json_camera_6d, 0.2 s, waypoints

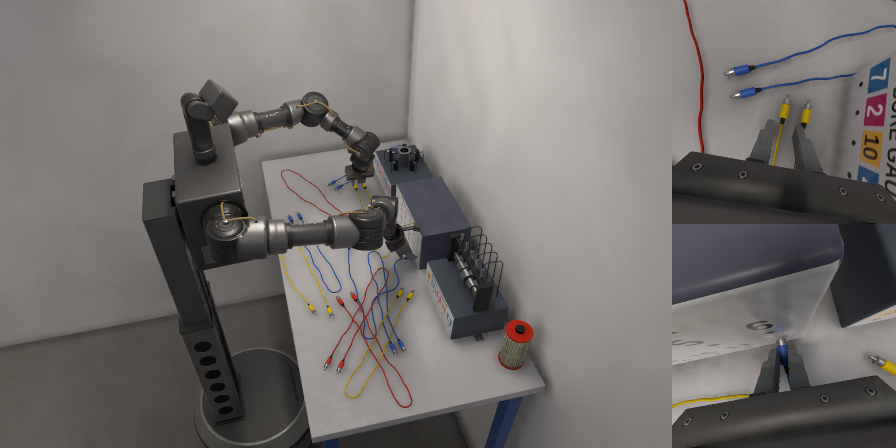R 265 113 1886, 50 57 65, 21 65 -73, 13. L 88 -175 2196, -5 36 93, 98 -17 12, 26. Base. Camera 1413, -4 -74 -67
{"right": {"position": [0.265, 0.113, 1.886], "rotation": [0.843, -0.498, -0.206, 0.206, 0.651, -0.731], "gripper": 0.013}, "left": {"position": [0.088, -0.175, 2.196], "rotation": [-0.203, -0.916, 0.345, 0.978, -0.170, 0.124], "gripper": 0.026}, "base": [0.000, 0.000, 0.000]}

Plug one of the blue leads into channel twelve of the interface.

{"right": {"position": [0.264, 0.113, 1.885], "rotation": [0.843, -0.498, -0.205, 0.207, 0.651, -0.731], "gripper": 0.026}, "left": {"position": [0.088, -0.175, 2.209], "rotation": [-0.196, -0.918, 0.346, 0.979, -0.165, 0.118], "gripper": 0.026}, "base": [0.000, 0.000, 0.000]}
